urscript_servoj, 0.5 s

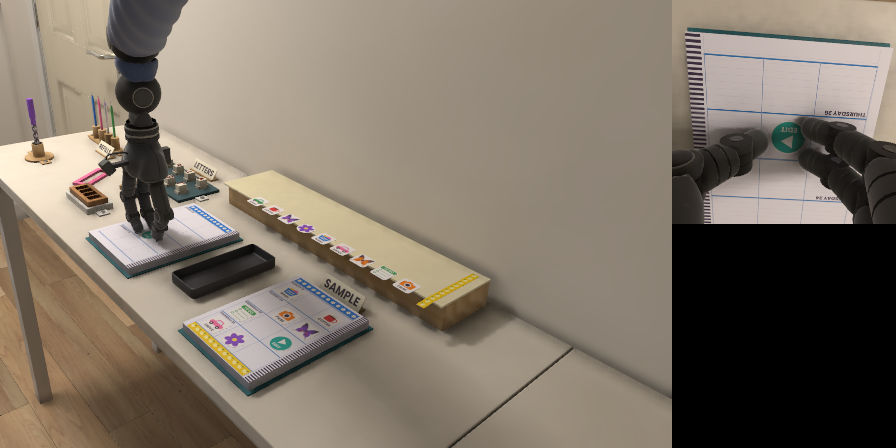R joints 95 19 -116 106 -65 -2 76, 679 0 -15, 0 1 -100, -16 99 1, 28, tips 0 -25 176, 15 25 178, -15 25 178. Torso joints 785. Camera 380 -1062 530, 51 74 -44, 84 -55 5
servoj([1.6667, 0.3305, -2.0182, 1.8476, -1.1364, -0.0295, 1.3293])
rq_move(209)
set_thumb([0.000, -0.025, 0.176])
set_index([0.015, 0.025, 0.178])
set_middle([-0.015, 0.025, 0.178])
set_torso([0.785])

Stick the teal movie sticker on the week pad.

servoj([1.6598, 0.3248, -2.0239, 1.8381, -1.1381, -0.0301, 1.3260])
rq_move(222)
set_thumb([0.000, -0.022, 0.176])
set_index([0.015, 0.019, 0.178])
set_middle([-0.015, 0.020, 0.178])
